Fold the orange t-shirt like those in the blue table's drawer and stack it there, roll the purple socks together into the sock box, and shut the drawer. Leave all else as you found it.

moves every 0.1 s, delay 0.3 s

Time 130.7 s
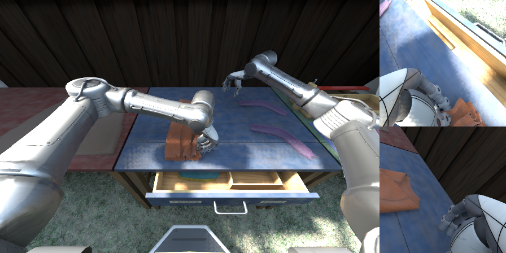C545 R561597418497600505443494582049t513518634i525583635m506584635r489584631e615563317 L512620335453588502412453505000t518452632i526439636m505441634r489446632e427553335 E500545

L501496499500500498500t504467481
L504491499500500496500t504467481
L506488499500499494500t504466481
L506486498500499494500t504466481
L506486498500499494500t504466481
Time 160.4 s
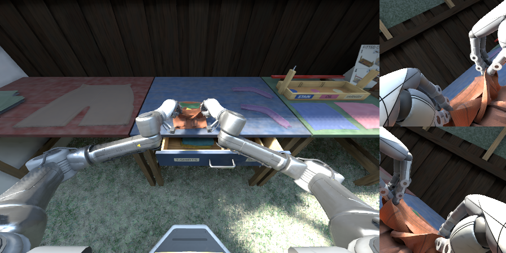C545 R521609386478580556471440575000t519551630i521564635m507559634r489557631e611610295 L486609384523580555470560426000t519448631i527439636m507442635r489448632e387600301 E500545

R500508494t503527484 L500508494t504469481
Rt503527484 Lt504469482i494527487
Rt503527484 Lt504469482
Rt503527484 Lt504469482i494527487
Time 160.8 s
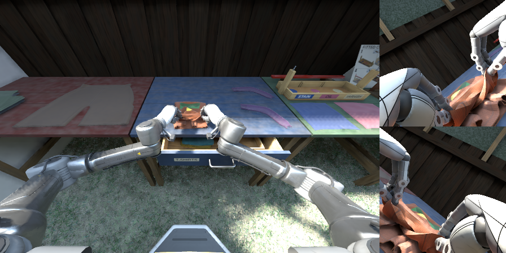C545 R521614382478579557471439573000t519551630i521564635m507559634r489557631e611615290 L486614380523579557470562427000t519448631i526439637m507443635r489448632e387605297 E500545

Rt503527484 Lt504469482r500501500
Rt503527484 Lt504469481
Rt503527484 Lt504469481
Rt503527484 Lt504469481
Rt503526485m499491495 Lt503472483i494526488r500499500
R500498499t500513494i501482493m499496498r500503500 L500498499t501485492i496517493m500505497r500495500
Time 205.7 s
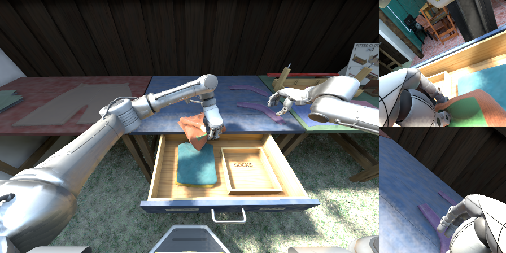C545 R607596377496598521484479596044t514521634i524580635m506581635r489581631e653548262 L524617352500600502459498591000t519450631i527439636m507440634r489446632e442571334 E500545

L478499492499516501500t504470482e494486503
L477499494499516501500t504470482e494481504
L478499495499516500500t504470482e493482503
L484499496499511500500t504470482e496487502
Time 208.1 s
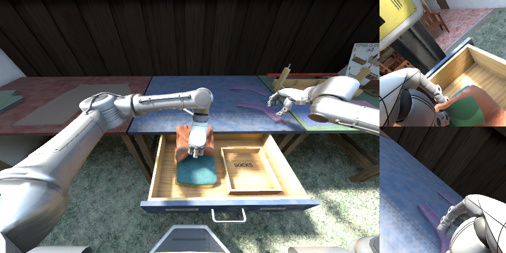C545 R607596377496598521484479596044t514521634i524580635m506581635r489581631e653548262 L506619332501600507512493599000t519450631i527439636m507440634r489446632e429566334 E500545

L500504483503500499500t504470482
L500505484503500499500t504470482
L501506486503500499500t504470482
L501507487502499500500t504470482
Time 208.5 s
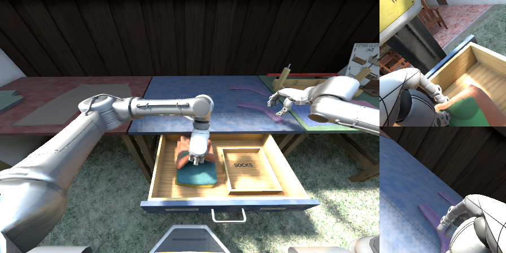C545 R607596377496598521484479596044t514521634i524580635m506581635r489581631e653548262 L507622325501599512512488599000t519450631i527439636m507440634r489446632e428567334 E500545

L501507488502499500500t504470482
L501507489502499499500t504470482
L501508489502499499500t504470482
L501508489502499499500t504470482
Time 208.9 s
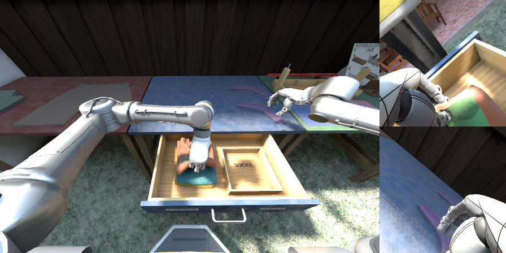C545 R607596377496598521484479596044t514521634i524580635m506581635r489581631e653548263 L507625320501599515511485598000t519450631i527439636m507440634r489446632e428569333 E500545

L501507489503499500500t504470482
L501506490t504470482
L500504493501499499500t504470482
L499501497t504470482
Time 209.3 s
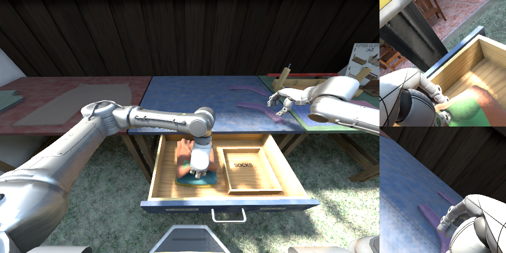C545 R607596377496598521484479596044t514521634i524580635m506581635r489581631e653548263 L508628317502598518510482598000t519450631i527439636m507440634r489446632e428572333 E500545

Lt504470482
Lt504470482
Lt504470482
Lt504470482
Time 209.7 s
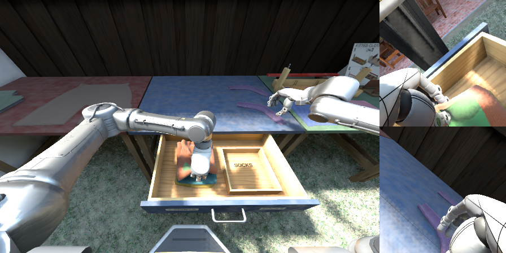C545 R607596377496598521484479596044t514521634i524580635m506581635r489581631e653548263 L509630314502598520508480598000t519450631i527439636m507440634r489446632e427573332 E500545

L499500500t504470482
L500500501501500501500t504470482
Lt504470482
Lt504470482
Lt504470482
Lt504470482
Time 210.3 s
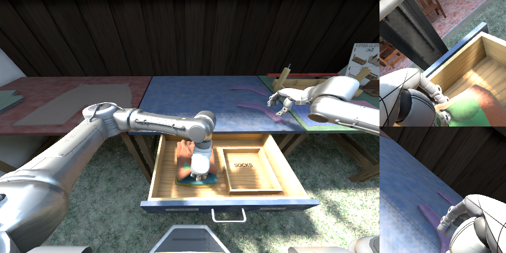C545 R607596377496598521484479596044t514521634i524580635m506581635r489581631e653548263 L509630315502598521509479597000t519450631i527439636m507440634r489446632e428573332 E500545

L499503497t504470482
L500509495t504470482
L500514494500499500500t504470482
L501514494t504470482
L500513495500499499500t504470482
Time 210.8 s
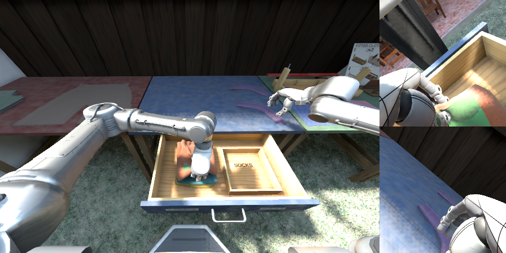C545 R607596377496598521484479596044t514521634i524580635m506581635r489581631e653548263 L509631314501598521509479597000t519450631i527439636m507440634r489446632e428573333 E500545

L500511496500499499500t504470482
L499510497t504470482
L500509498500499500500t504470482
L500510498t504470482
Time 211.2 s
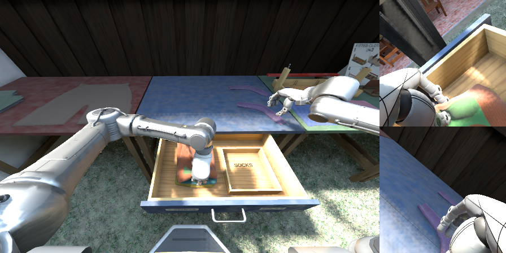C545 R607596377496598521484479596044t514521634i524580635m506581635r489581631e653548263 L509637312501598520507479598000t519450631i527439636m507440634r489446632e428577331 E500545

L499510498t504470482
L499507498t504470482
Lt504470482
Lt504469482
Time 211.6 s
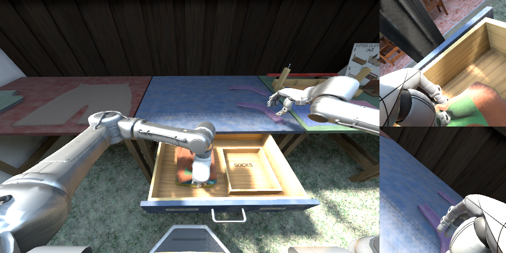C545 R607596377496598521484479596044t514521634i524580635m506581635r489581631e653548263 L509642312501598520506480598000t519450631i527439636m507440634r489446632e428580330 E500545

Lt504469482
Lt504469482i493525488
Lt504469482
L499500500500499500500t503470483
Lt502479490i495519492m499508497r500498500
Lt499498499i498507497m499501499r500493500
Lt498512503i498498499m500496501r500492500
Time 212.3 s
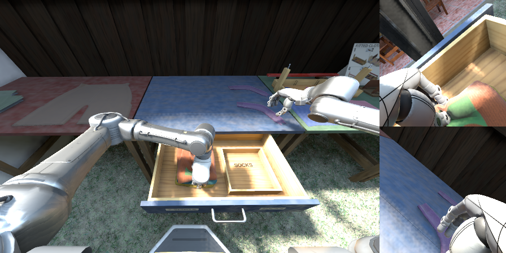C545 R607596377496598521484479596044t514521634i524580635m506581635r489581631e653548263 L509643312501598520506480598000t519450631i527439636m507440634r489446632e428582330 E500545

Lt497514503i498497499m500495500r500491500
Lt497514502i499497499m500495500
Lt498511502i499497500m500498500
Lt499508501
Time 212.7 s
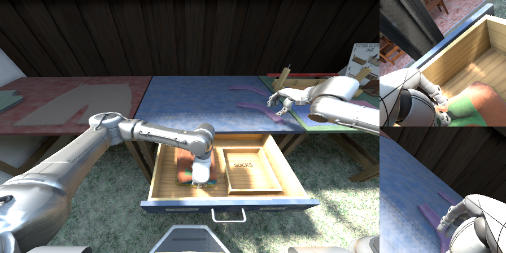C545 R607596377496598521484479596044t514521634i524580635m506581635r489581631e653548263 L509643312501598520505480598000t518453632i526438636m506439635r489440632e428582330 E500545

Lt499507500i500497500m500498500r500497500
L500499498t499509499i500493500m500495500r500494500
L500498497t498512499i501490500m500491500r500491500
L499498497t498512499m500492500r500492500
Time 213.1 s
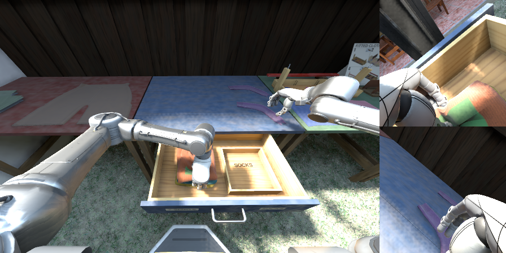C545 R607596377496598521484479596044t514521634i524580635m506581635r489581631e653548263 L509643312501598520505480598016t516467635i524435635m506435635r489435632e428582330 E500545

L499498498t499505500
L499498497t500497500
L499496497t500498500i500496500m500496500r500496500
L499489498499499500500t500500501i500495500m500494500r500494500
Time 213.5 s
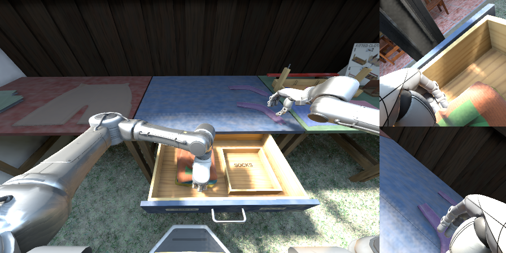C545 R607596377496598521484479596044t514521634i524580635m506581635r489581631e653548263 L509642311501598520505480598036t514478634i525426635m506427635r489426632e428582330 E500545

L498481499498498500500
L498477499497498500500t500501500
L497477499497498500500
L498477499497498500500
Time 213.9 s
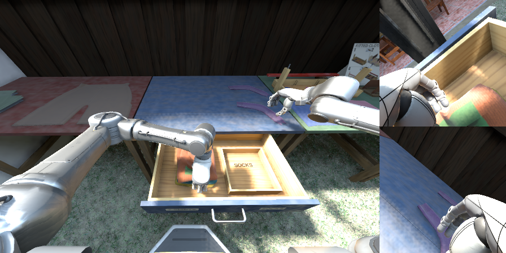C545 R607596377496598521484479596044t514521634i524580635m506581635r489581631e653548263 L509641310501598520505480598040t514478634i525422635m506422635r489421632e428581330 E500545

L497477499497497500500t500502500i500498500m500499500r500499500
L491480502497492500500t499505500i500495500m500495500r500495500
L484484505497486499500t499508500i500492500m500492500r500492500
L480486506497484499500
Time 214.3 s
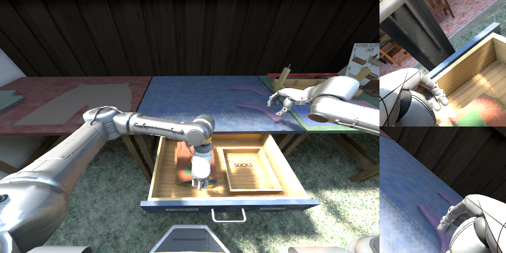C545 R607596377496598521484479596044t514521634i524580635m506581635r489581631e653548263 L509631310500599516502484599043t514479634i525420635m506419635r489418632e427576332 E500545

L480487506497483499500
L481486505498483499500m500499500
L481486505498483499500
L480486506498484499500
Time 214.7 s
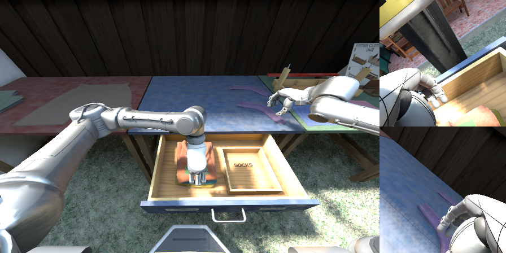C545 R607596377496598521484479596044t514521634i524580635m506581635r489581631e653548263 L504625311499599512488488599055t513484634i525414635m506413635r489413632e417573330 E500545

L480487507498484499500e470490489
L480487506498484499500
L481486506498484499500
L481486505497484498500
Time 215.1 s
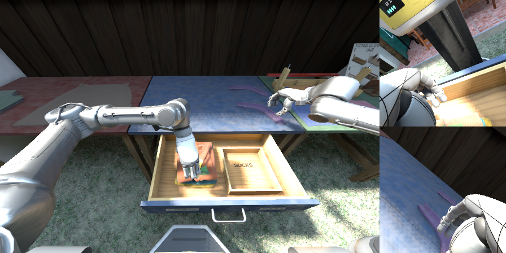C545 R607596377496598521484479596044t514521634i524580635m506581635r489581631e653548263 L496618314498600508462492592059t512487634i525411635m506411635r489410632e404570326 E500545

L481486506497483498500
L480486506498483499500
L480486506498484499500
L480486506498484499500
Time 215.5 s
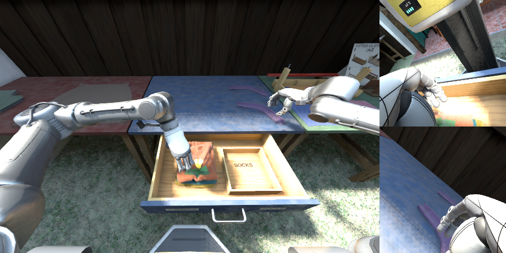C545 R607596377496598521484479596044t514521634i524580635m506581635r489581631e653548262 L489613317498600506444494583059t512487634i525411635m506411635r489410632e392566321 E500545

L482488505498485499500
L488492503498490499500
hold
hold
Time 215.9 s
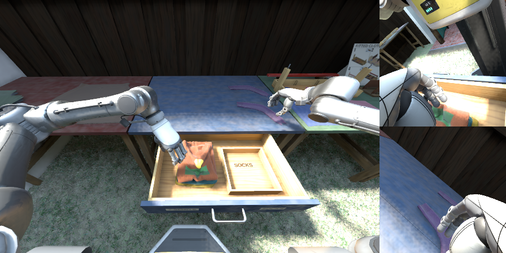C545 R607596377496598521484479596044t514521634i524580635m506581635r489581631e653548263 L480607320500600501423499564059t512487634i525411635m506411635r489410632e380562313 E500545

hold
hold
L501500500500497500500t500502500i500498500m500499500r500499500
L503500501500493501500t499505500i500495500m500495500r500495500
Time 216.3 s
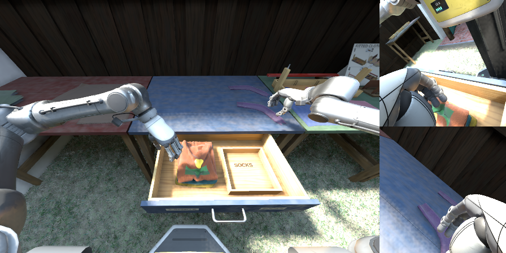C545 R607596377496598521484479596044t514521634i524580635m506581635r489581631e653548263 L478605321500600500418501557059t512487634i525411635m506411635r489410632e377560310 E500545

L504501501500490501500t499508500i500492500m500492500r500492500
L505502501501488501500t498510500i500490500m500490500r500490500
L505502502501487500500t498510500i500490500m500490500r500490500
L506502502500486500500m500493500
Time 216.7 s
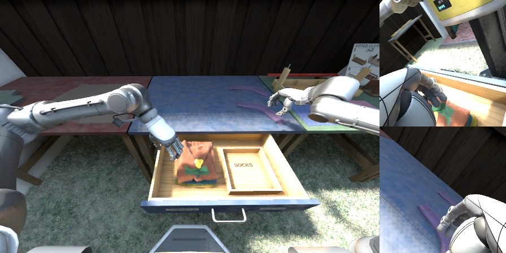C545 R607596377496598521484479596044t514521634i524580635m506581635r489581631e653548263 L478605321500600499415500553063t512489634i525410635m506410635r489409632e377560310 E500545

L506502503500485500500
L507502503500485500500
L507503503500484501500
L508503503500483501500e501503501
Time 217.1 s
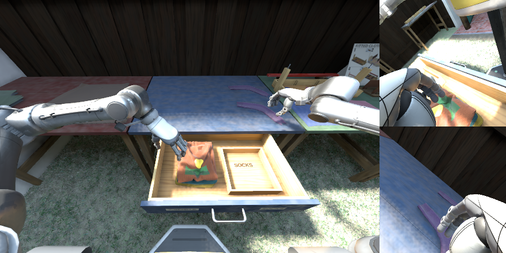C545 R607596377496598521484479596044t514521634i524580635m506581635r489581631e653548263 L481606322498600499407499537086t510500634i525398635m507398635r489397632e376561309 E500545

L508502503500482500500e500504500
L508502503500482500500
L508503503501481501500
L508504503501481501500
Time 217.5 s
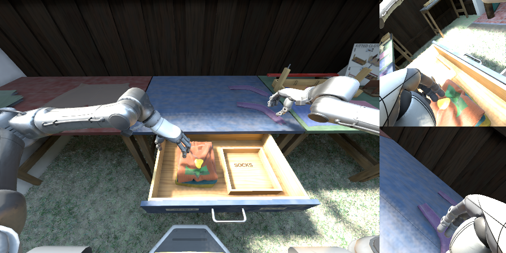C545 R607596377496598521484479596044t514521634i524580635m506581635r489581631e653548263 L484608324497600498401497514088t510501634i525397635m506397635r489396632e376562309 E500545

L508504504500481501500
L509503504500481501500
L509503504500480501500
L508504503500480501500
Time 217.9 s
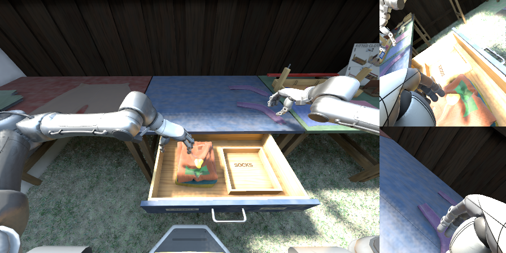C545 R607596377496598521484479596044t514521634i524580635m506581635r489581631e653548263 L487609325497600497401496491088t510501634i525397635m506397635r489396632e378566310 E500545

L508504503501481501500
L508503504501481501500
L509503504500481501500
L508503503500482501500
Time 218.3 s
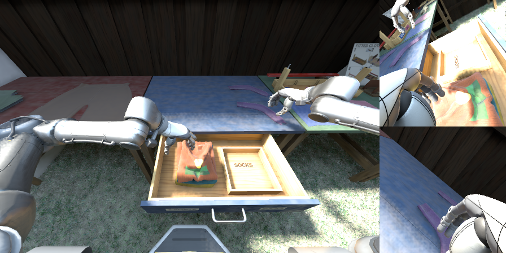C545 R607596377496598521484479596044t514521634i524580635m506581635r489581631e653548263 L492611328496600495409494460088t510501634i525397635m506397635r489396632e383572313 E500545

L508503503500482501500
L507502503501483501500
L507502503501484501500
L507502503500484501500
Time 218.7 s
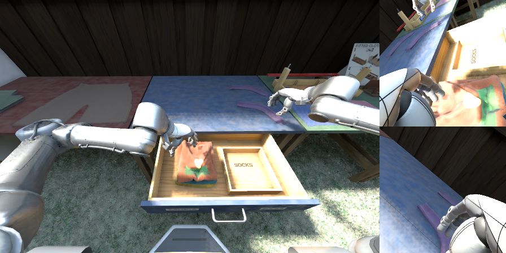C545 R607596377496598521484479596044t514521634i524580635m506581635r489581631e653548263 L495612329496600494421493439088t510501634i525397635m506397635r489396632e390578316 E500545

L507503503500485501500
L506502502500486501500
L505502502500487501500
L505501502500488501500
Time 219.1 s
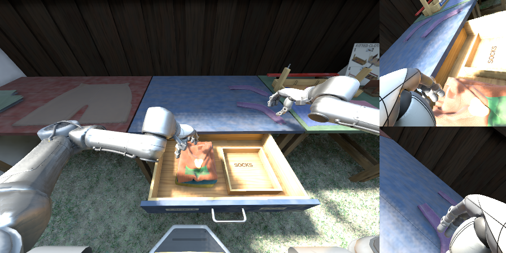C545 R607596377496598521484479596044t514521634i524580635m506581635r489581631e653548263 L498613331497600493438493422088t510501634i525397635m506397635r489396632e398582320 E500545

L505501502500489501500
L504501501500491501500
L502501500501495501500
hold
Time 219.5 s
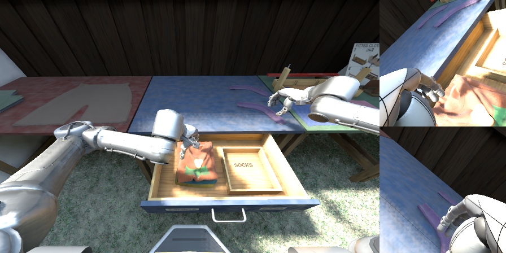C545 R607596377496598521484479596044t514521634i524580635m506581635r489581631e653548263 L501614333497600492458491410088t510501634i525397635m506397635r489396632e406585322 E500545

L499499499500500500500
hold
hold
L503503491496499501500t500499500i500503500m500502500r500501500
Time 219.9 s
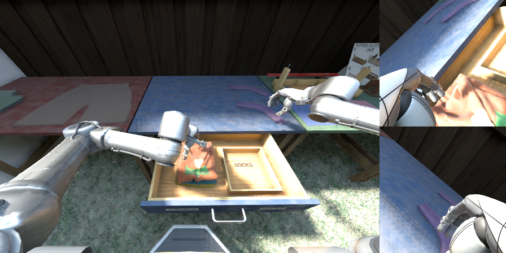C545 R607596377496598521484479596044t514521634i524580635m506581635r489581631e653548263 L502615333497600492466491406088t510501634i525397635m506397635r489396632e409586323 E500545

L507507483492497503500t501495500i500506500m500505500r500504500e513493508
L510508480491497503500i500506500m500505500r500507500e515485511
L510507480491497503500t501496500i500506500m500505500r500504500e514481512
L509508480490497503500t501496500i500504500m500505500r500504500e514483511
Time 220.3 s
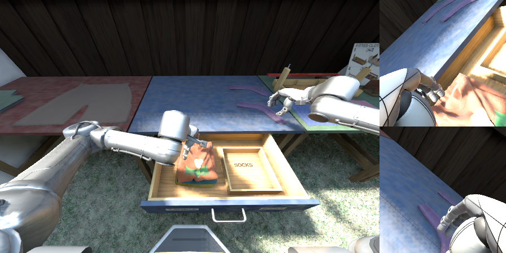C545 R607596377496598521484479596044t514521634i524580635m506581635r489581631e653548263 L503615332497599490466489407088t510501634i525397635m506397635r489396632e411586323 E500545

L509508480490497503500t501496500r500504500e514483510
L509507480490497503500t500492500i499505500e515484509
L509508481490497503500t500499500i500501500r500500499e515493506
L506511487493498502500t500499500m500501500r500501500e509503502
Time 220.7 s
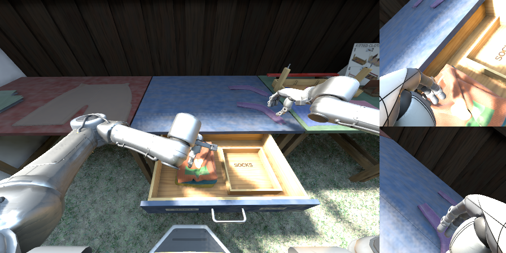C545 R607596377496598521484479596044t514521634i524580635m506581635r489581631e653548263 L506619324493597478471477407076t511496634i525404635m506403635r489402632e417580328 E500545

L502514492
L499515496498500500500
L499516497
L500516497499500500500
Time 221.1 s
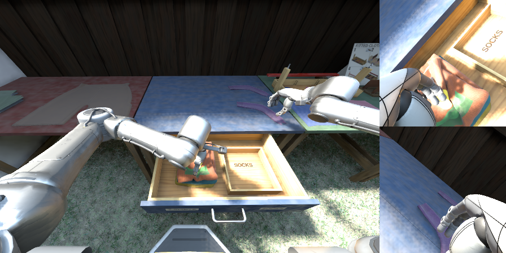C545 R607596377496598521484479596044t514521634i524580635m506581635r489581631e653548263 L510623316490593463476462411069t512491634i525408635m506406635r489405631e422577331 E500545

L501515497499500500500
L501510502500500500500
L501506508502500499500
L502504511504500499500
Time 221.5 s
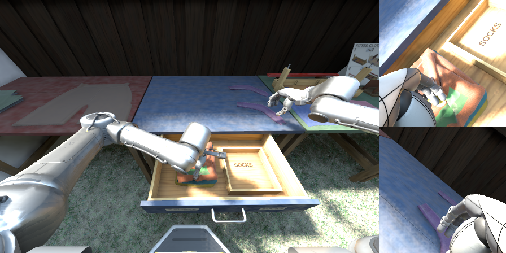C545 R607596377496598521484479596044t514521634i524580635m506581635r489581631e653548263 L511630314489592461476460411068t512491634i525407635m506406635r489406632e422581329 E500545

L502504511504500499500
L503504511503500499500
L502504511503500499500
L502503512504500498500
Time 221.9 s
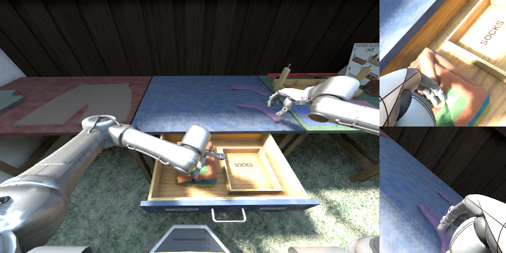C545 R607596377496598521484479596044t514521634i524580635m506581635r489581631e653548263 L511633317490592462476461411068t512491634i525407635m506406635r489406632e422583328 E500545

L502502512504500498500
L503501512504500499500
L503501512504500499500
L503501513504500499500
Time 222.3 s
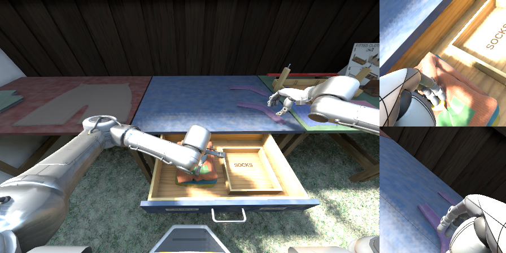C545 R607596377496598521484479596044t514521634i524580635m506581635r489581631e653548263 L513635322491594467476465409068t512491634i525407635m506407635r489406632e422584328 E500545

L503501513504500499500
L503501513504500498500
L503501512504500498500m500499500
L503501512505500499500
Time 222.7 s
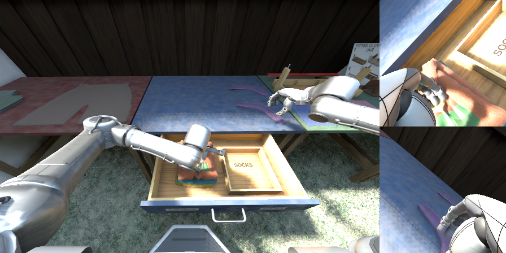C545 R607596377496598521484479596044t514521634i524580635m506581635r489581631e653548263 L515636328492596472475471408068t512491634i525407635m506407635r489406632e423584328 E500545

L503501512504500499500
L503501512504499499500i500499500
L503501511504498499500e503499501
L504501510504498499500e504497502
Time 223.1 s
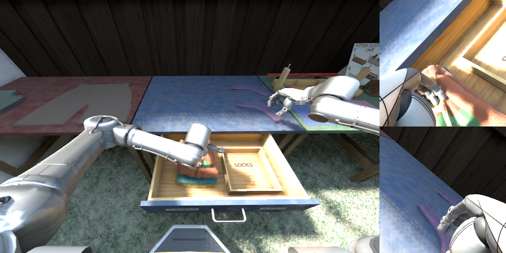C545 R607596377496598521484479596044t514521634i524580635m506581635r489581631e653548263 L516637334494597478475477406068t512491634i525407635m506407635r489406632e423584328 E500545

L503501510504498499500i499499501m500499501e503499501
L503500511504498499500
L504501510504499499500
L504501510504499498500i500499500m500499500
